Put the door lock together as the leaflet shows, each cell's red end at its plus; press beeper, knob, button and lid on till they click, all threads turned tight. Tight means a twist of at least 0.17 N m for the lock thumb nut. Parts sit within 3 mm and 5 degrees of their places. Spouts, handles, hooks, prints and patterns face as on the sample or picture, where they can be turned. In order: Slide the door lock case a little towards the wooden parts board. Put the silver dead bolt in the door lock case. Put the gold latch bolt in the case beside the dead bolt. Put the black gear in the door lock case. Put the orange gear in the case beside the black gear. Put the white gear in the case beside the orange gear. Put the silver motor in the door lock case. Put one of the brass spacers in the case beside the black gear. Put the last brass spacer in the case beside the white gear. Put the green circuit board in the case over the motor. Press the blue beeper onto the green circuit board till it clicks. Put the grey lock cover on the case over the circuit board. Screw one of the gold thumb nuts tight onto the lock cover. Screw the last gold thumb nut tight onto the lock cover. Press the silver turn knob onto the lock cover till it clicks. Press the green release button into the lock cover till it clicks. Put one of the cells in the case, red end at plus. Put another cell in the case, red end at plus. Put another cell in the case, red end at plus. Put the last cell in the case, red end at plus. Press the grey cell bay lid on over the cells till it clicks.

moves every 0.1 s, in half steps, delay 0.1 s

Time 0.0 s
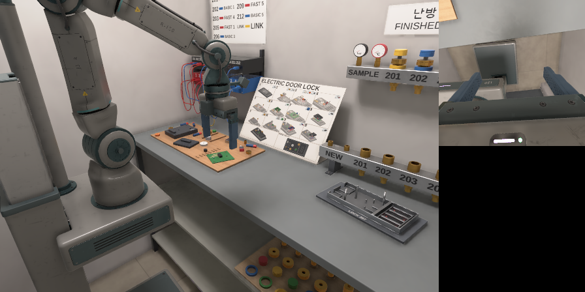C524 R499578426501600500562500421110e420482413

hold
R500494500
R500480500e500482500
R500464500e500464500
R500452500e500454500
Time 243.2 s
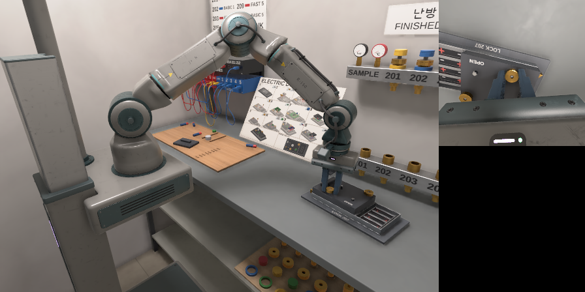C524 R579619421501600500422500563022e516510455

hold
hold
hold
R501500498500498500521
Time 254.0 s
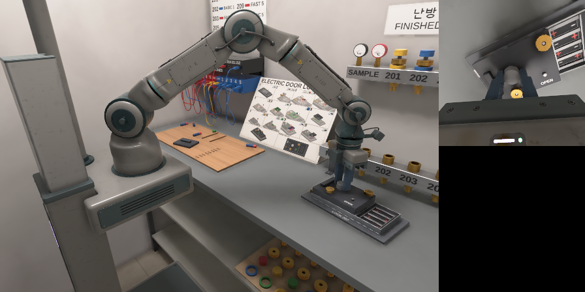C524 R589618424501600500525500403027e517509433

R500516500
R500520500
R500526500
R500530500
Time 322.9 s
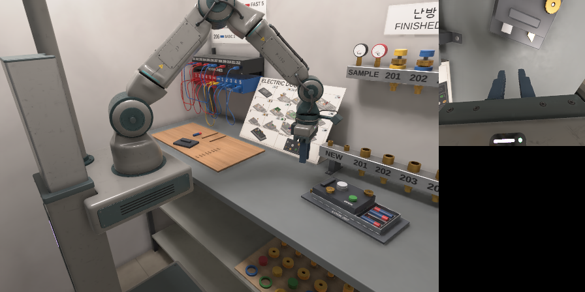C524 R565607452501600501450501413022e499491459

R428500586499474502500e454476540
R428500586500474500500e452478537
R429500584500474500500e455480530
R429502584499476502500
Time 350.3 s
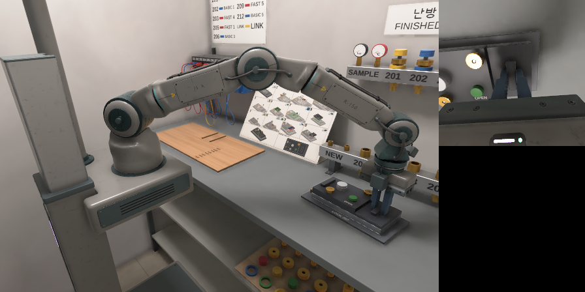C524 R604622399502600501557500418014e525528418

hold
hold
hold
R500494500
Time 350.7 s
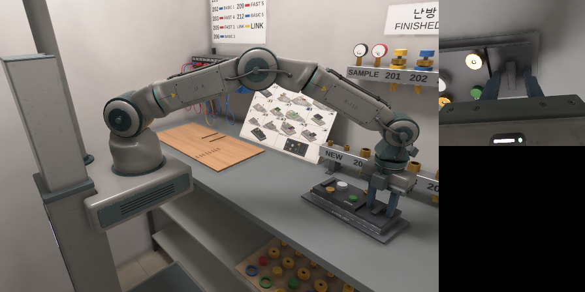C524 R604622399502600501557500418040e525529418

R503476499
R498452499
R489424503
R477408505
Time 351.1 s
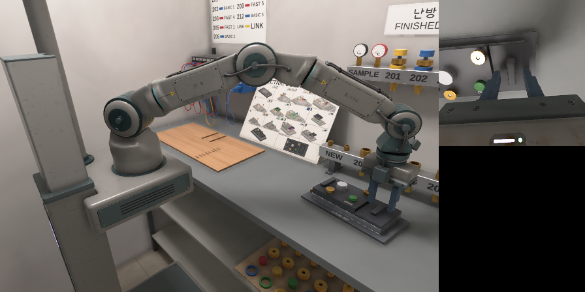C524 R604613399502600501557500418040e523523418

R471406505
R471422505
R477446505
R486470504
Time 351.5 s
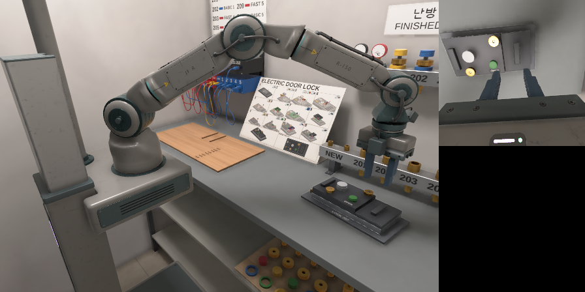C524 R598596401502600501557500418040e516509420

R493488502
hold
R500500500
hold
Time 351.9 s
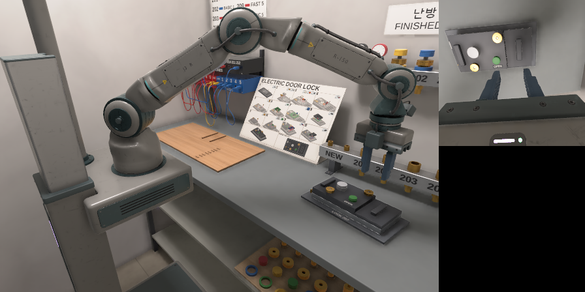C524 R597595401502600501557500418040e515508420

hold
hold
hold
hold
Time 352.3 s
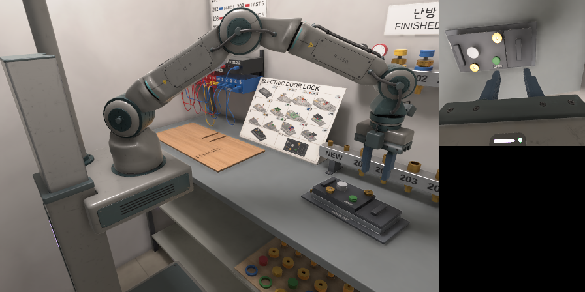C524 R597595401502600501557500418040e515508420

hold
hold
hold
hold
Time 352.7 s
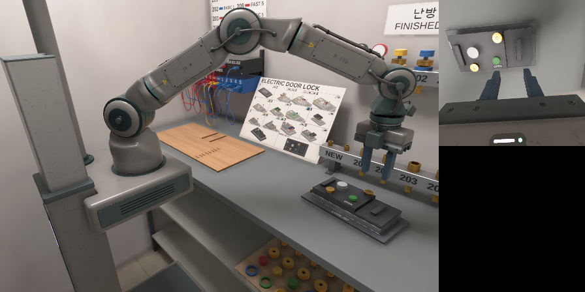C524 R597595401502600501557500418040e515508420

done
